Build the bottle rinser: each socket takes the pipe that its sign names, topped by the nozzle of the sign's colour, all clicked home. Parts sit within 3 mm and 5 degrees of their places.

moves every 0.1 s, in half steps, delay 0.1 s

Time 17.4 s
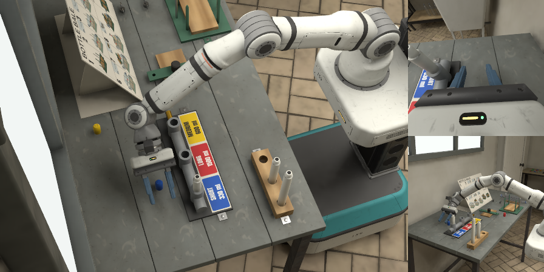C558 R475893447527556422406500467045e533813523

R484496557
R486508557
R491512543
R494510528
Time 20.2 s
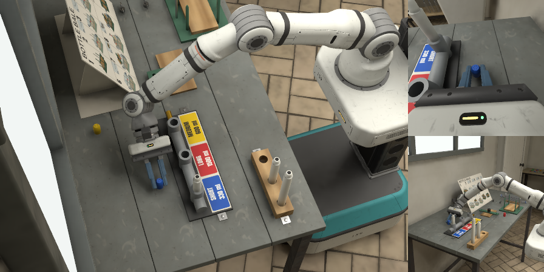C558 R473900460526556421405500468020e531814530

R518432507500524500500
R525432508500532500500
R529436510500538500500
R529438508500538500500
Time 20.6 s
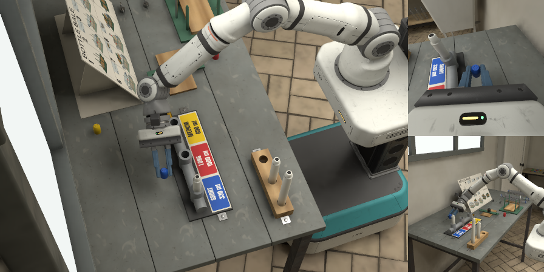C558 R477886462509556418401499489020e541794533

R530438506502538498500
R530440504502538498500
R532440500500538500500
R534442496500538500500
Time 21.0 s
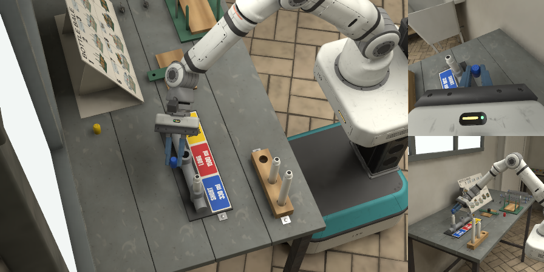C558 R484874463486556419401500517020e555777534

R537446487500538500500
R541454479500538500500
R542466465500536500500
R539482455500530500500
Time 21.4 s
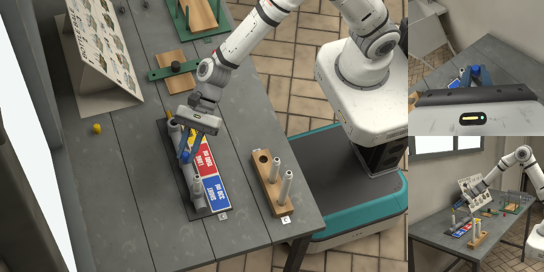C558 R492865459465556425409500542020e571766533

R533506458502520500500
R524524468500512500500
R511530481
R503524492
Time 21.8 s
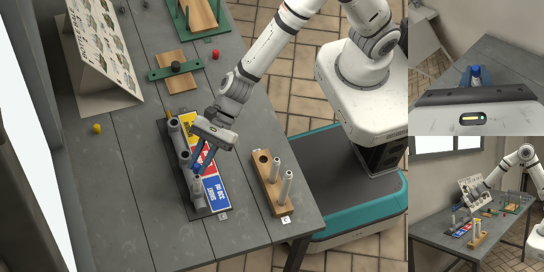C558 R497868452458557429414500551020e574766528

R500512498
hold
hold
hold
R500504500
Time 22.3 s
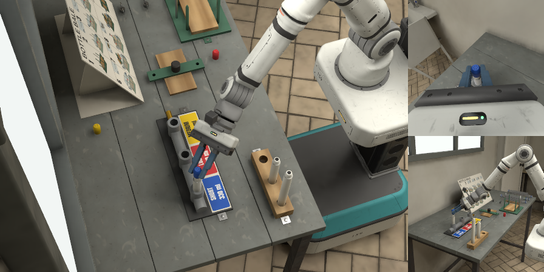C558 R497869452458557429414500551020e573767528

R502510500
R502514500
R500514500
R500516500
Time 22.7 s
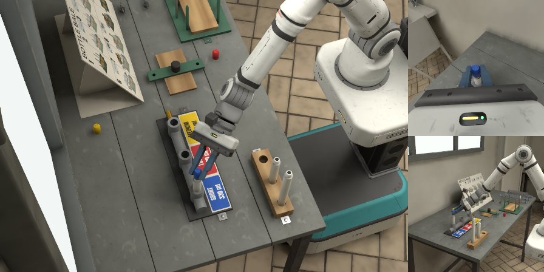C558 R497872452458556429414500551020e572768527

R500520500502500500500
R502524502
R502528502504500498500
R502530502506500496500
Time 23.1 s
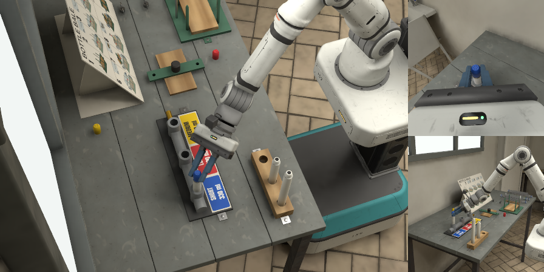C558 R497874452457555429414499551020e571769526

R500534502
hold
hold
R502518502
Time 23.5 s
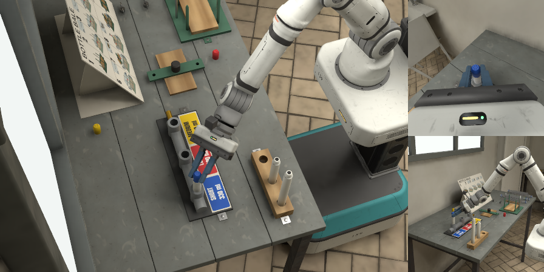C558 R497875452457556429414499551020e570770525

R502510502504500498500
R502504502
R502498502502500498500
R502496502
